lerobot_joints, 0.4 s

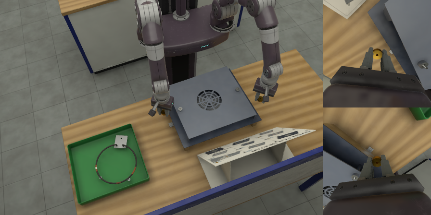R joints 4 24 28 100 0 29 -153, 431 -213 118, 0 0 -100, -52 -86 0, 25. L joints 10 29 30 87 0 34 132, 471 258 107, 1 0 -100, -62 -79 -1, 25. Torso joints 741. Base. Camera 1088 -286 1277, -51 5 -86, 22 97 -7
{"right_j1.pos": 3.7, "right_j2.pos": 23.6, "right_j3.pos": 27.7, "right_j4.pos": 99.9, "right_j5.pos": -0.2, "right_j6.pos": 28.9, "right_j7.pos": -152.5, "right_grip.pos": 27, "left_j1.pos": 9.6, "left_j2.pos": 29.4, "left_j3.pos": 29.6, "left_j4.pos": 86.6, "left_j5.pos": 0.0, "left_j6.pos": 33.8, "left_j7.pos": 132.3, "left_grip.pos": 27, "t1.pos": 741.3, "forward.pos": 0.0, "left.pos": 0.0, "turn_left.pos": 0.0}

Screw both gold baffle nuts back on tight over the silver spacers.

{"right_j1.pos": -6.5, "right_j2.pos": 18.6, "right_j3.pos": 22.6, "right_j4.pos": 99.2, "right_j5.pos": 0.1, "right_j6.pos": 39.9, "right_j7.pos": -143.4, "right_grip.pos": 0, "left_j1.pos": 1.3, "left_j2.pos": 14.9, "left_j3.pos": 30.3, "left_j4.pos": 98.8, "left_j5.pos": 0.2, "left_j6.pos": 35.9, "left_j7.pos": 137.1, "left_grip.pos": 0, "t1.pos": 741.3, "forward.pos": 0.0, "left.pos": -0.1, "turn_left.pos": 0.0}
